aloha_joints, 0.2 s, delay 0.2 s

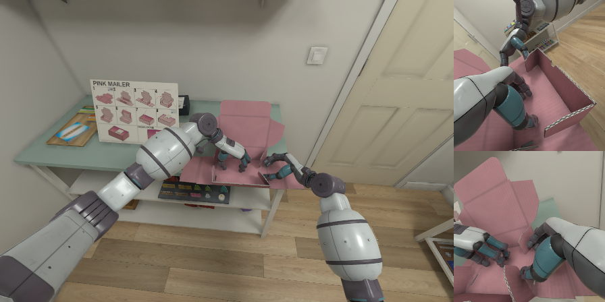R joints 23 17 -6 103 54 -51 28, 686 -112 838, 11 81 -57, 99 -13 1, 55, tips 21 20 153, 29 95 155, 6 96 154. L joints 57 26 -44 86 72 -76 -52, 691 35 823, 0 0 -100, -3 100 0, 52, tips 21 -22 153, 30 -94 155, 6 -94 154. Torso joints 513. Base. Head 6 47. Camera 170 8 1484, 68 7 -73, 10 -99 0
[1.003, 0.450, -0.772, 1.500, 1.265, -1.329, -0.914, 0.44, 0.021, -0.022, 0.153, 0.030, -0.094, 0.155, 0.006, -0.094, 0.154, 0.396, 0.305, -0.106, 1.790, 0.938, -0.887, 0.488, 0.46, 0.021, 0.020, 0.153, 0.029, 0.095, 0.155, 0.006, 0.096, 0.154, 0.513, 0.000, 0.000, 0.000, 0.101, 0.818]

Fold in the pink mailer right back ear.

[1.002, 0.446, -0.780, 1.495, 1.251, -1.323, -0.911, 0.45, 0.022, -0.024, 0.153, 0.030, -0.100, 0.155, 0.006, -0.094, 0.155, 0.375, 0.174, -0.143, 1.836, 0.563, -0.813, 0.772, 0.46, 0.021, 0.020, 0.153, 0.030, 0.095, 0.155, 0.006, 0.096, 0.154, 0.512, 0.000, 0.000, 0.000, 0.101, 0.818]
